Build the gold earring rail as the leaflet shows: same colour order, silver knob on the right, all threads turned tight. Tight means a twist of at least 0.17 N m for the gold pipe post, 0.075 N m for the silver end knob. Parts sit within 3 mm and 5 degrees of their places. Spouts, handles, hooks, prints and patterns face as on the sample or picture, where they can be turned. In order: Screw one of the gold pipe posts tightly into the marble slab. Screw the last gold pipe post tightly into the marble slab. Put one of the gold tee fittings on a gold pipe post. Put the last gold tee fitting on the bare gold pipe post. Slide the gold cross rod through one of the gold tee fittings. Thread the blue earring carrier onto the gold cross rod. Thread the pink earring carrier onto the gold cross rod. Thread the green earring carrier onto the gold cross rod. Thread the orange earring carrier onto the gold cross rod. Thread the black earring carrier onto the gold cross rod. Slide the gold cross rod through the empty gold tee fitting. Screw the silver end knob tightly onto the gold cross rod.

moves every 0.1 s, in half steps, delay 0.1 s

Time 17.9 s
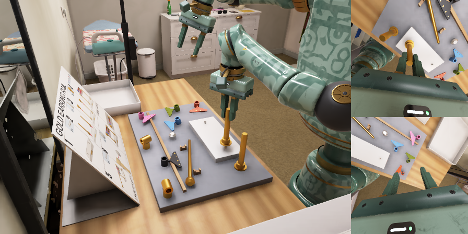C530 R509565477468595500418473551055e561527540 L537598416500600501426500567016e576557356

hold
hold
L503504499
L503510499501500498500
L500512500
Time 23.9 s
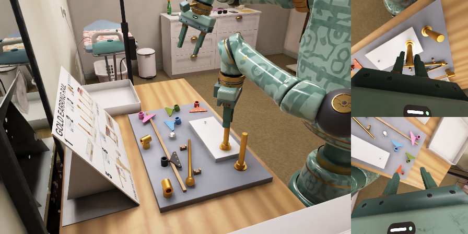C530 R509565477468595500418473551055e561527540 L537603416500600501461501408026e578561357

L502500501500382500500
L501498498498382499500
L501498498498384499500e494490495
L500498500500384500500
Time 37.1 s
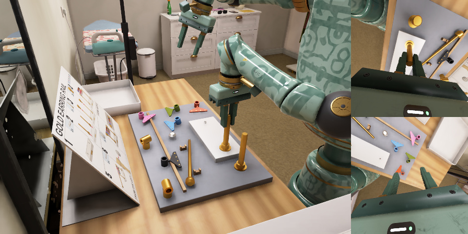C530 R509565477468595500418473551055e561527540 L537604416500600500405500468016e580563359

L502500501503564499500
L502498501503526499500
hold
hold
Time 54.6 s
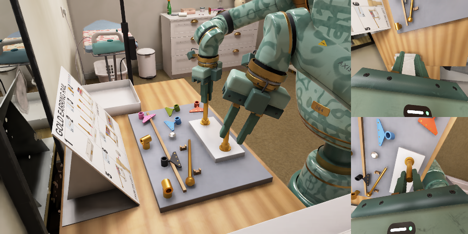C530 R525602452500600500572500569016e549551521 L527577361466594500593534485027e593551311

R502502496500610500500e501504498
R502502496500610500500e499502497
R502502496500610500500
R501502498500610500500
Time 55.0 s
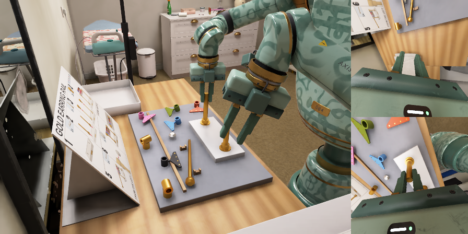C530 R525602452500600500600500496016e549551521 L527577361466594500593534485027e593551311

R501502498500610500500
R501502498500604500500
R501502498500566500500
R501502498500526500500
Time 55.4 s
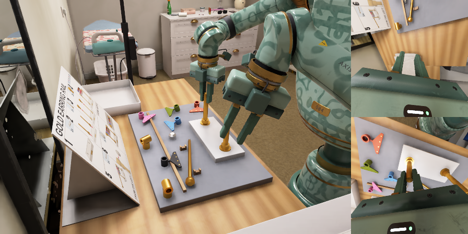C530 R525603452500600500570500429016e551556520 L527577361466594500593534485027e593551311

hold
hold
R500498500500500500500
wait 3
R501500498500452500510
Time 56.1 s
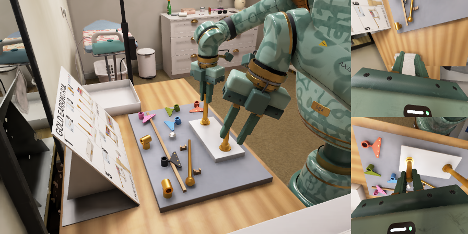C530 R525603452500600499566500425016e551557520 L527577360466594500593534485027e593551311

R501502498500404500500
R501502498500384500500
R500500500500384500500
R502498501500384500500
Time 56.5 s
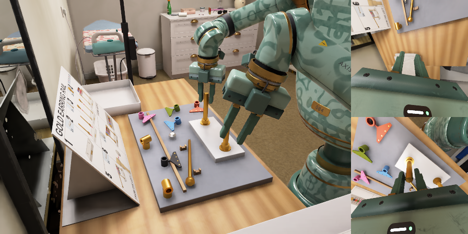C530 R525603452500600500596500471026e549553520 L527577360466594500593534485027e593551311

R502498501500384500500
R502498501500384500500
R500500500500384500500
R500500500500384500500
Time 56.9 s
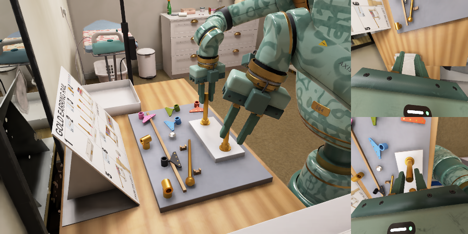C530 R525603452500600500585500552026e547547521 L527577360466594500593534485027e593551311

R502498501498384499500
R502498501498384499500
R500498500500384500500
R500498500500384500500
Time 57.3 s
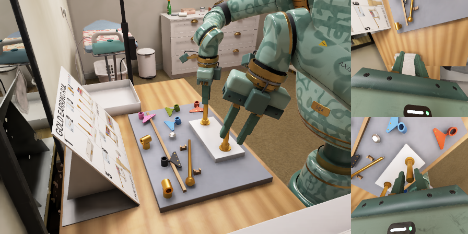C530 R525603452500600499527501596026e545542522 L527577360466594500593534485027e593551311

R500500500500384500500
R502500501499384502500
R502498501500384500500
R500498500500384500500
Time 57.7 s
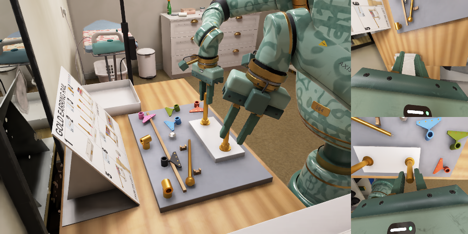C530 R525603452500600500446500584026e544538522 L527577360466594500593534485027e593551311

R500500500498384499500
R502500501498384499500
R502498501500384500500
R500498500500384500500
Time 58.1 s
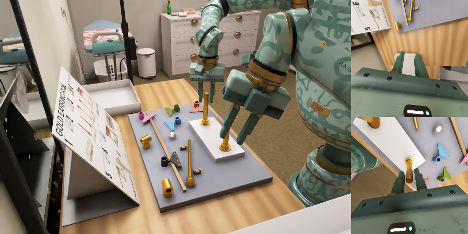C530 R525603452500600499401500516026e543534522 L527577360466594500593534485027e593551311

R501498498500384500500
R501498498500384500500
R500498500500384500500
R502500501500384500500
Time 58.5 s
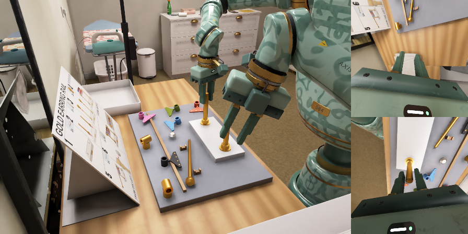C530 R525603452500600500430500428026e541531521 L527577360466594500593534485027e593551311

R502500501500384500500
R500498500500384500500
R500498500500382500500
R500500500500382500500
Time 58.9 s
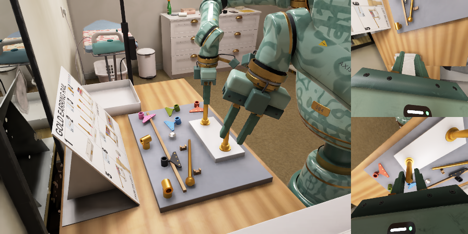C530 R525603452500600500507500400026e540527520 L527577360466594500593534485027e593551311

R502500501500392500500
R500498500500432500500
R500498500500474500500
hold
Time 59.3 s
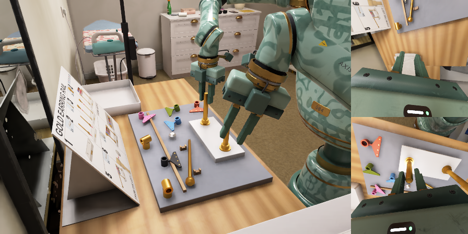C530 R525603452500600499571500430026e540524520 L527577360466594500593534485027e593551311

hold
R502500501500546500487
R502500501500594500500
R503500499500614500500
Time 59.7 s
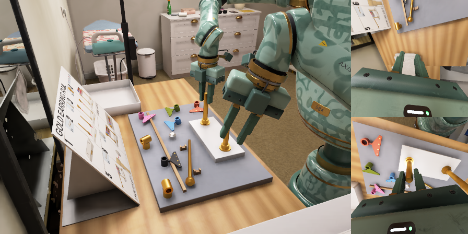C530 R525603452500600499564500423016e540525520 L527577360466594500593534485027e593551311

R503500499500616500500
R503500499500616500495
R503500499500616500500
R503500499500616500500e504512502
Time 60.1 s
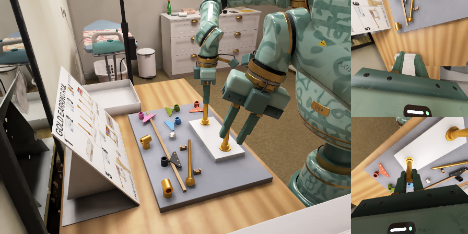C530 R525603453500600500486500401016e541528521 L527577361466594500593534485027e593551311

R503500499500616500500
R503500499500616500500
R503500499500616500500
R503500499500616500500
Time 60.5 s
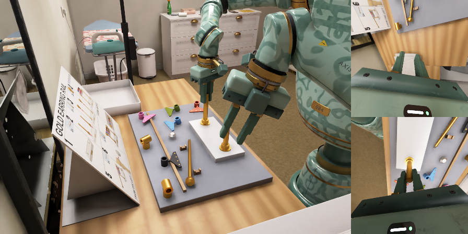C530 R525603453500600500416500445016e542531521 L527577361466594500593534485027e593551311

R501500498500616500500
R501500498500616500500
R501500498500616500500
R501500498500616500500
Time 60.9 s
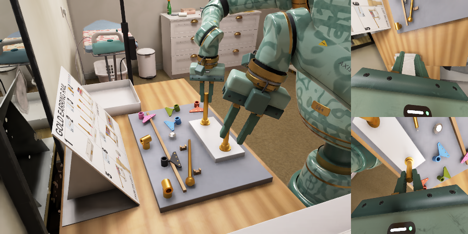C530 R525603453500600500403500526016e543535522 L527577361466594500593534485027e593551311

R501500498500616500500
R501500498500616500500
R501500498500616500500
R501500498500614500500
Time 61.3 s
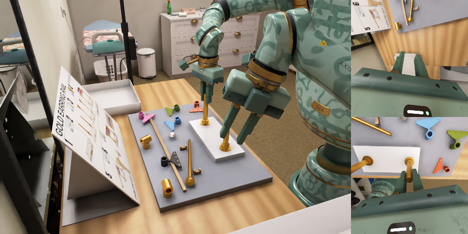C530 R525603453500600500455500590016e545540522 L527577361466594500593534485027e593551311

R501500498500616500500
R501500498500616500500
R501500498500616500500e505516498
R501500498500616500500
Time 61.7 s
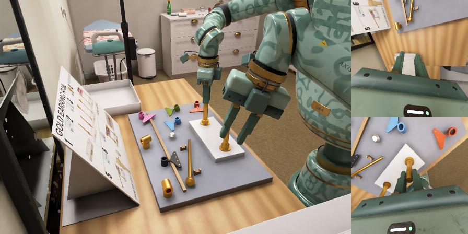C530 R525603452500600500537500593016e546544522 L527577360466594500593534485027e593551311

R501500498500616500500
R502500501500616500500
R502500501500614500500
R503500499500616500500
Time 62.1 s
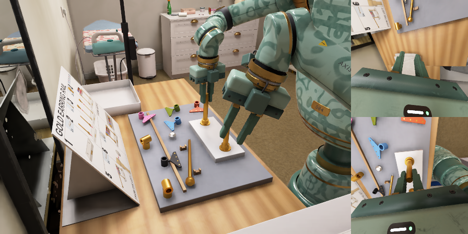C530 R525603452500600499590501544016e548548522 L527577361466594500593534485027e593551311

R503500499500616500500
R503500499500616500500
R503500499500606500500
R503500499498568499500
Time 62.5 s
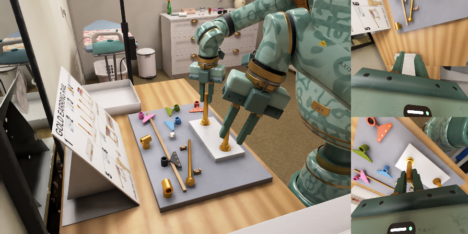C530 R525603452499600500593500462016e550554520 L527577361466594500593534485027e593551311

R503500499498526499500
hold
R503500499500500500500
hold
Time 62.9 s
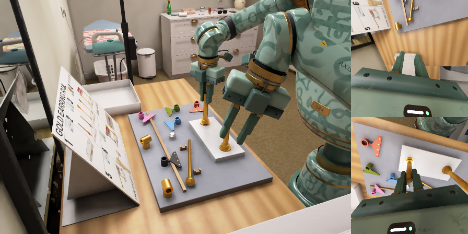C530 R525603452500600500569500428016e551556520 L527577360466594500593534485027e593551311

hold
R503500499500452500510
R503500499500404500500
R502500501500384500500
R500498500500384500500
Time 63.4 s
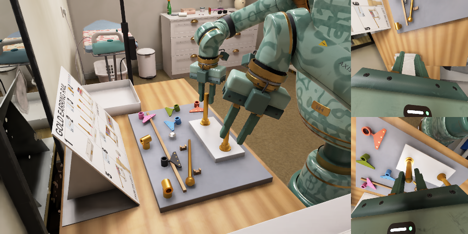C530 R525603452500600500589500455026e550554520 L527577360466594500593534485027e593551311

R500498500498384499500
R500498500498386499500
R500500500500386500500
R500500500500384500500
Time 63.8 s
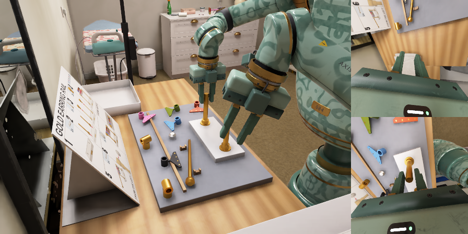C530 R525603452500600499593500536026e548548521 L527577360466594500593534485027e593551311

R502498501500384500500
R502498501499384502500
R500498500499384502500
R500498500500384500500
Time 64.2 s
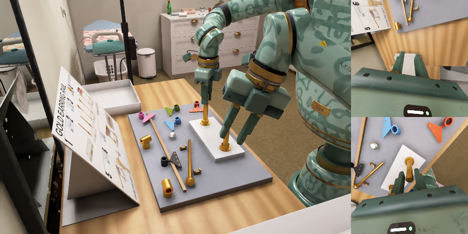C530 R525603452500600500535500594026e546543522 L527577360466594500593534485027e593551311

R500498500500384500500
R500500500500384500500
R502500501500384500500
R502498501500386500500
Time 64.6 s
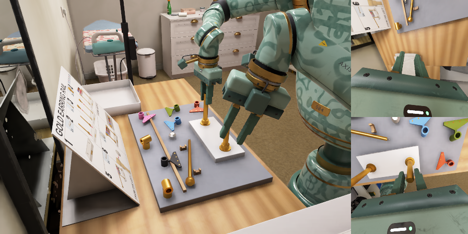C530 R525603452500600499462500593026e544539522 L527577360466594500593534485027e593551311

R500498500500384500500
R500500500500384500500
R500500500500384500500
R500498500500384500500
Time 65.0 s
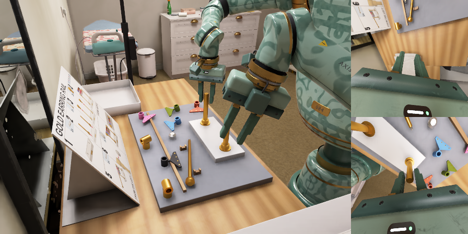C530 R525603452500600500403500524026e543535521 L527577360466594500593534485027e593551311

R502498501500384500500
R502498501500384500500
R500498500500384500500
R500500500501384498500
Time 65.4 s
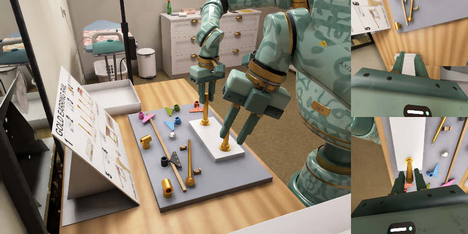C530 R525603452499600499418499443026e542531521 L527577360466594500593534485027e593551311

R500500500501384498500
R500498500500384500500
R500498500500384500500
R502498501500384500500
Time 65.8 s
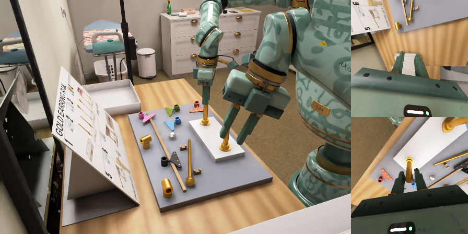C530 R525603452500600500488500401026e541528520 L527577360466594500593534485027e593551311

R502500501500384500500
R503500499500392500500
R501498498500430500500
hold
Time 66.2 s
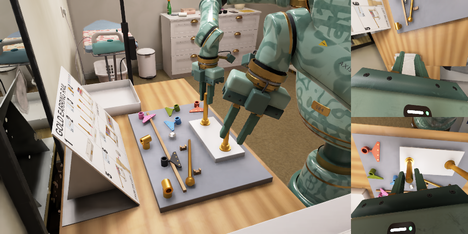C530 R525603452500600500565500424026e540524520 L527577360466594500593534485027e593551311

hold
hold
R502500501500544500486
R502500501500588500500
